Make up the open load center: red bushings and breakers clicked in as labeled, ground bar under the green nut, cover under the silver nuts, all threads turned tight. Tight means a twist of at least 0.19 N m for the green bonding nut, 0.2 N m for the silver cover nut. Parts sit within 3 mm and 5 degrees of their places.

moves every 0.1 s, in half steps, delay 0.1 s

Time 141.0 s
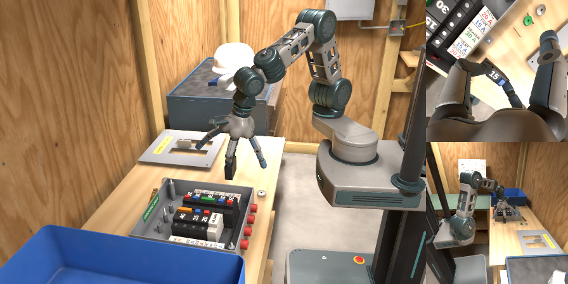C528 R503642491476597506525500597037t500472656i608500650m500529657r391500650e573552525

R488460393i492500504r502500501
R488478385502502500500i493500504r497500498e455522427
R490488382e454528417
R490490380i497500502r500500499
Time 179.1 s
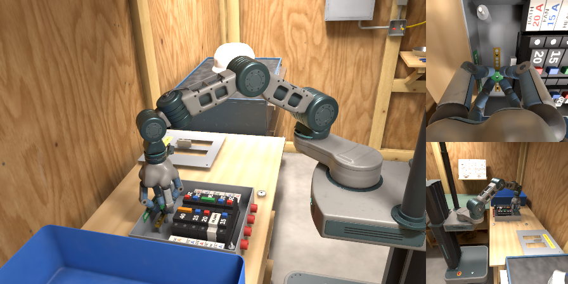C528 R452659452500600501538501408020t500481657i520500657m500520656r481500656e516573477

R500504500500620500500
R500504500500620500500
R500504500500622500500
R500504500500622500500e502504502
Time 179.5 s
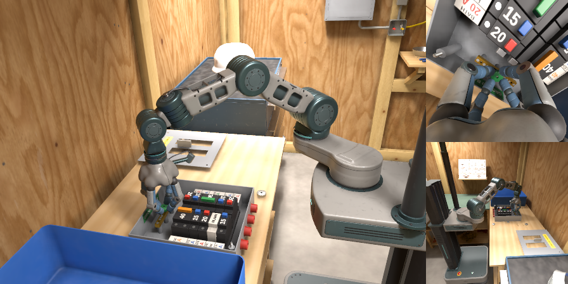C528 R452659452500600501453501412020t500481657i520500657m500520656r481500656e516572477

R500504500500620500500
R500504500500620500500
R500504500500620500500
R500504500500620502500
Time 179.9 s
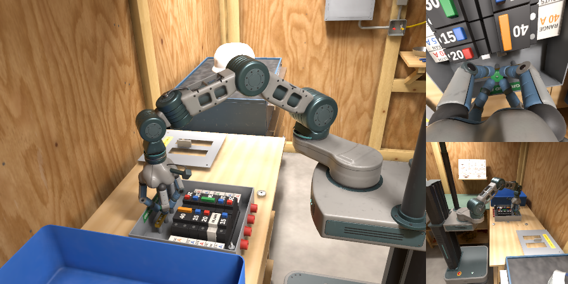C528 R452659452500600501402500481020t500481657i520500657m500520656r481500656e516572477

R500504500500622502500e504502502
R500504500498622502500
R500504500498620500500
R500504500500620500500
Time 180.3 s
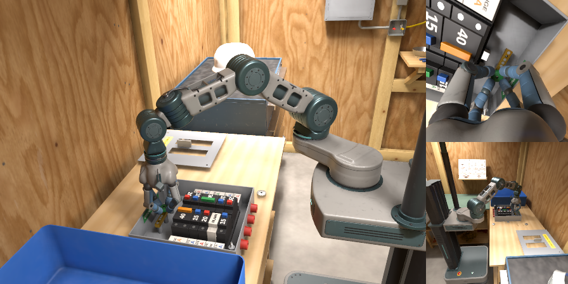C528 R452659452499600501423499564020t500481657i520500657m500520656r481500656e516572477

R500504500500620500500
R500504500500622500500e498504500
R500504500500622500500
R500504500500620502500
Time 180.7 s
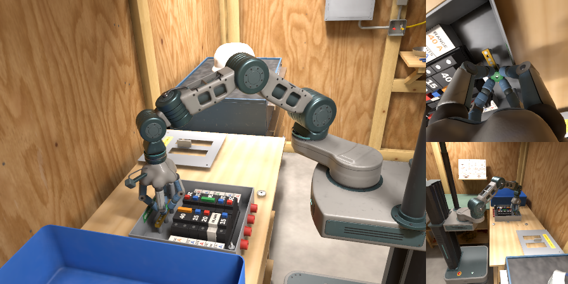C528 R452659452500600501501499600020t500481657i520500657m500520656r481500656e516571476

R500504500500614502500
R500504500500596500500
R500504500500568500500e500502500
R500504500500536500500
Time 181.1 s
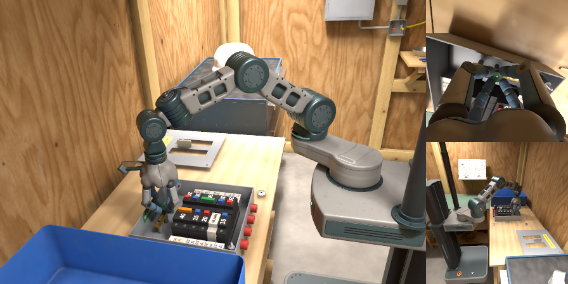C528 R452659452500600501573500568020t500481657i520500657m500520656r481500656e515570476

hold
hold
R500498500500500500500t500507497i487499494m500489495r512499494
R500492500500490500500t500503499i494500498m500495498r506500498
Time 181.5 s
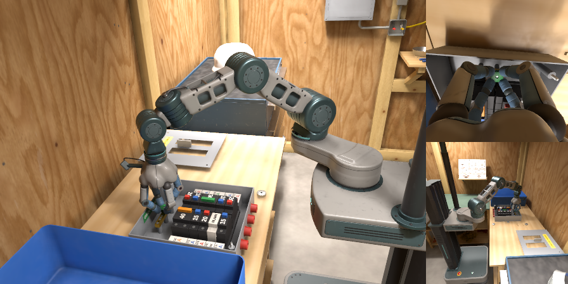C528 R452659452500600501583500556020t500481657i520500657m500520656r481500656e516570476

R500494500500450500500t500499500i501500500m500501500r499500500
R500496500500408500500t500497500i502500500m500503500r497500500
R500498500500390500500t500497500i503500500m500503500r497500500e502504502
R500500500500386500500t500497500m500503500
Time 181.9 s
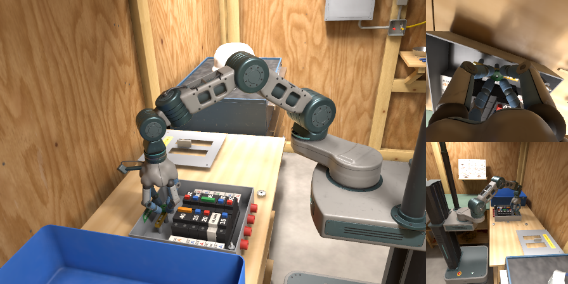C528 R452658452500600501557500582023t500479657i521500657m500521657r479500657e516570476

R500500502500386498500r498500500
R500500500500386498500i501500500
R500500500500386500500t500499500i502500500m500501500r498500500e500510502
R500500502500386500500t500498500
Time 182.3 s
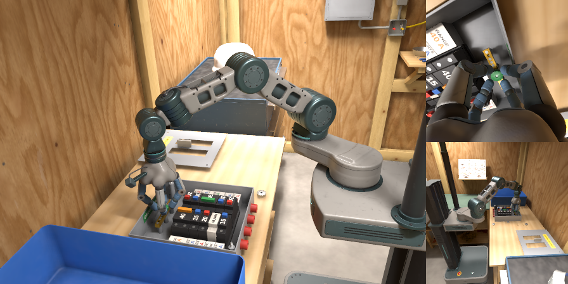C528 R452658452500600500476500597028t500476657i523500657m500524657r477500657e516570477

R502500502500386500500i502500500m500501500r498500500
R500500498500386500500
R500500498502386500500m500501500
R500500500502386500500m500501501e500508498
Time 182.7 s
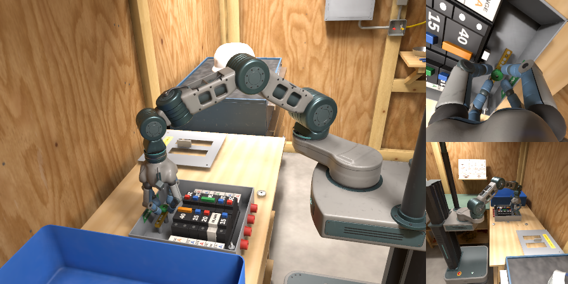C528 R452658452500600500411500546031t500474657i525500657m500525657r475500657e516571477

R500500500500384498500t500500501
R500500502500386498500
R500500500500386500500
R500500498500386500500r500500501
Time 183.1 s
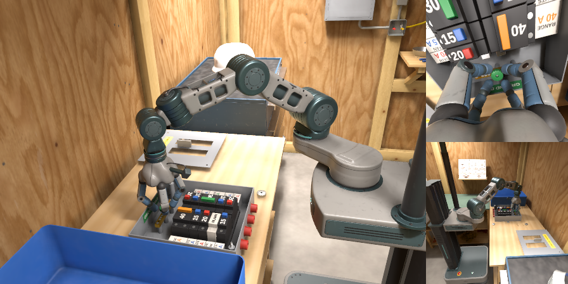C528 R452658453500600500407500463032t500474658i526500657m500526658r474500657e516572477

R500500500500386500500e498506500
R500500500502386500500
R500500500502386500500
R500500500500386498500e500504502
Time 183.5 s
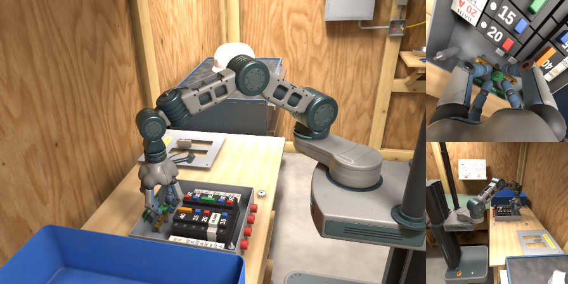C528 R452658452500600500467500406032t500474658i526500657m500526658r474500658e516572477

R500500500500386498500
R502500502500386500500
R500500500500386500500
R500500500500386500500e502506502
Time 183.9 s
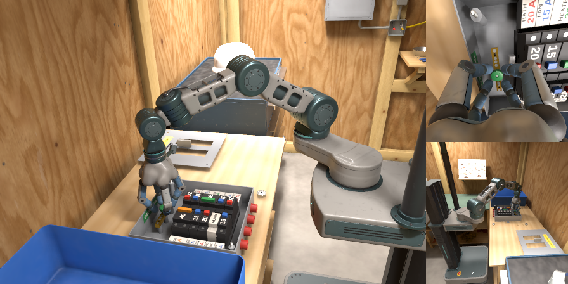C528 R452658452500600500550500413032t500474658i526500657m500526658r474500658e516573477

R500502500500386500500
R500502500500388500500t500506500i495500501m500494500r506500500
R500502498500406500500i490500501
R500500500500434500500t500506500i493500500r506500500
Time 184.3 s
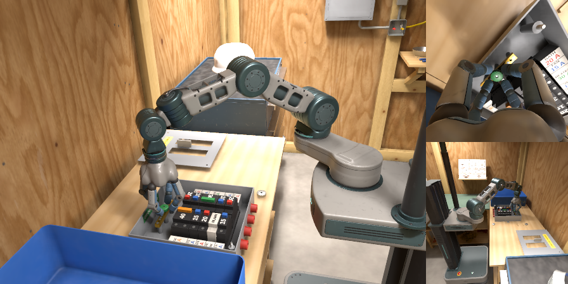C528 R452659452500600500598500480031t500475658i525500657m500525658r475500658e516573477

R500500502500488500500t500506500i497500500m500494500r506500500
R500500500500542500500t500504498i494500497m500495498r505500498e502506502
R500500500500586500500t500509495i486500493m500487494r513500493
R500500500500610502500t500514492i477500487m500479488r521500488
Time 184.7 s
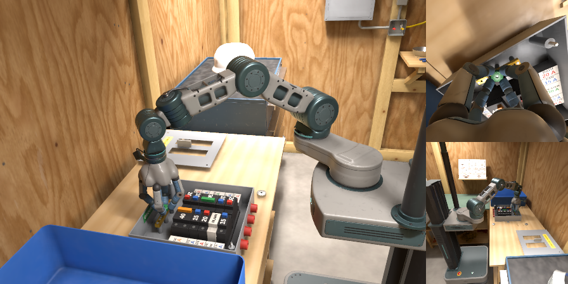C528 R452659452500600500600500493021t500480659i521500659m500521659r480500659e516574477

R500500500500618502500t500516491i474500485m500476486r525500485
R500498500500618500500r524500486e500498500
R500498500500618500500
R500498500500620500500
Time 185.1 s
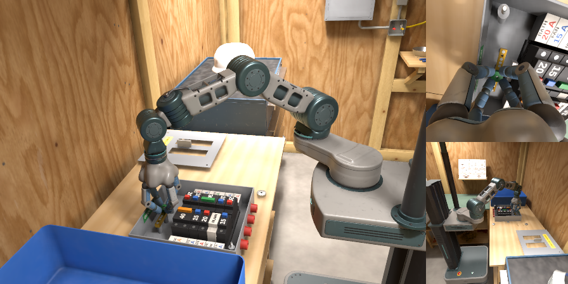C528 R452659452500600500561500421019t500481657i519500658m500519657r481500657e516573477

R500498500500620500500e498502500
R500498500500618500500
R500498500500618502500
R500498500500620502500
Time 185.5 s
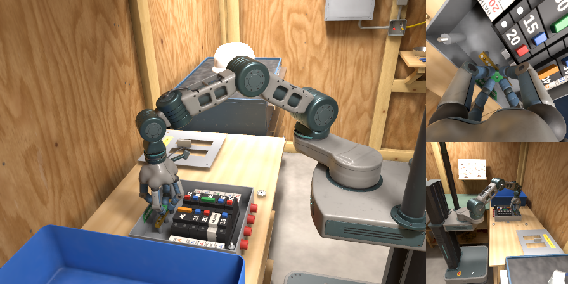C528 R452659452500600500477500403019t500481657i519500658m500519657r481500657e516573477

R500498500500620500500e498504500
R500498500500620500500
R500498500500620500500
R500498500500618500500
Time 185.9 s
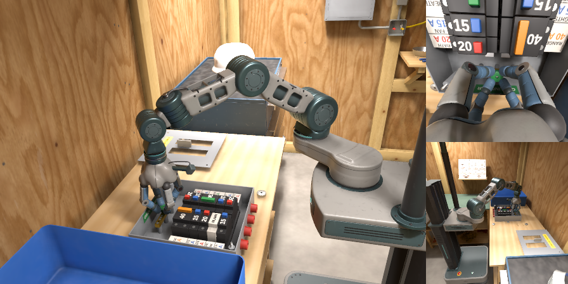C528 R452659452500600501410500457019t500481657i519500658m500519657r481500657e516573477

R500498500500618502500
R500498500500620502500e504502502
R500498500500620502500
R500498500500618500500
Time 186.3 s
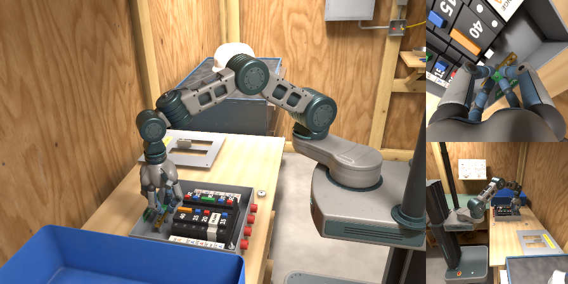C528 R452659452500600501410499544019t500481657i519500658m500519657r481500657e516572477

R500498500500618500500
R500498500500620502500
R500498500500620502500
R500498500498618502500e502500504
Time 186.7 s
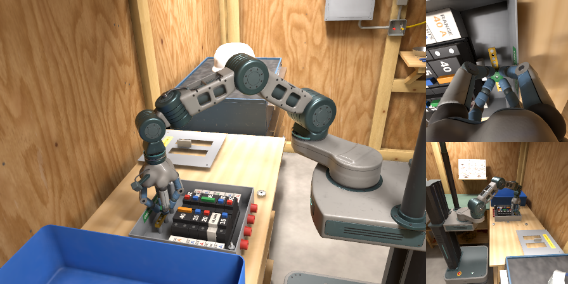C528 R452659452500600501477499597019t500481657i519500658m500519657r481500657e516571476

R500498500500618502500
R500498500500616500500t500511494i481500490m500482490r519500490
R500498500500598500500t500504498i493500497m500494497r506500497
R500498500500574502500t500499500i501500500m500501500r499500500
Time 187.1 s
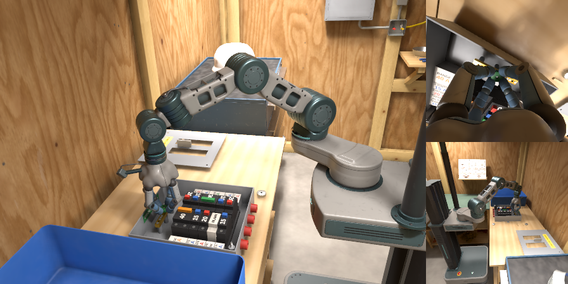C528 R452659452500600501560499580019t500481657i519500658m500519657r481500657e515571476

R500498500500540502500t500497500i503500500m500503500r497500500
R500498500500514500500t500495500i505500500m500505500r495500500
Rt500494500i506500499m500505499r495500499
Rt500496501m500504500r496500500
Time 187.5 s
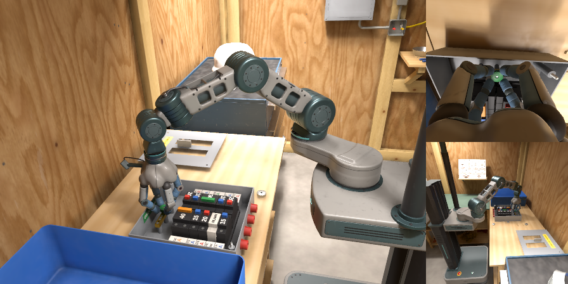C528 R452659452500600501584500554025t500478657i522500658m500523658r478500658e515570476

Ri502500500m500502500r498500500
hold
R502502502
hold
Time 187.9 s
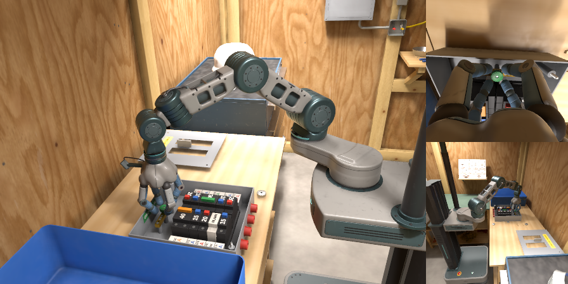C528 R452659452500600501584500554033t500474658i526500658m500526657r474500657e515570476

hold
hold
R500498500500472500500e502504502
R500494500500440500500
R500496500500412500500
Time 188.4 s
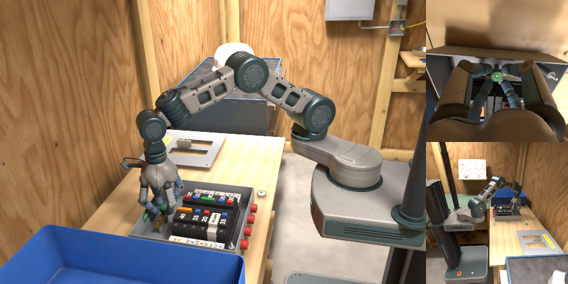C528 R452659453500600501579500561033t500474658i526500658m500526657r474500657e516570476

R500500500500394498500e500506502
R500502500500384498500
R500500500500380500500
R500500500500380500500
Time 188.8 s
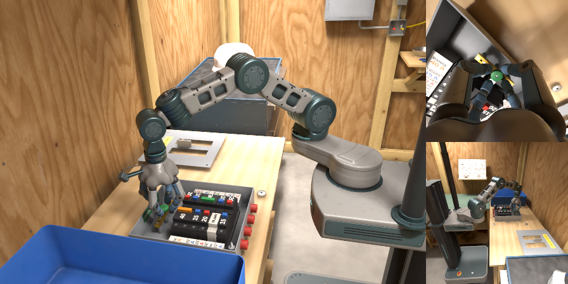C528 R452659453500600501517499599033t500474658i526500658m500526657r474500657e516571477

R500500500500382498500e498510502
R500500500500382498500
R500500500500380500500
R500498500500380500500
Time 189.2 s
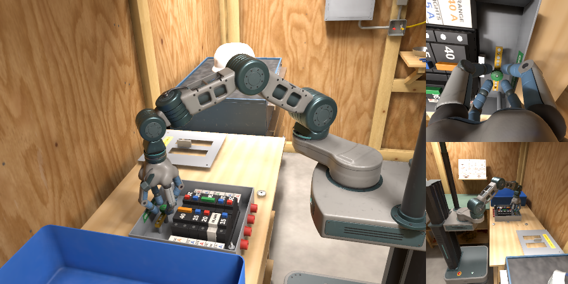C528 R452659453500600501434500575033t500474658i526500658m500526657r474500657e516572477

R500500500500382498500
R500500502500382498500e502508504
R500500500500382500500
R500500500500382500500
